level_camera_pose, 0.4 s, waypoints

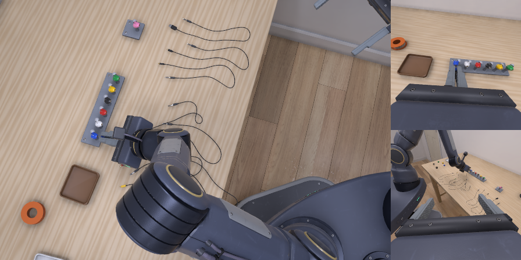R 287 695 394, -74 45 -49, -59 -10 80, 110. L -217 911 215, -78 58 24, 29 0 96, 4. Camera 966, 0 97 25, 100 0 0
R572674348426545451441490580110 L446728304422558524529500596004

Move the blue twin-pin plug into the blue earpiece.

L445728304422558524529500596000
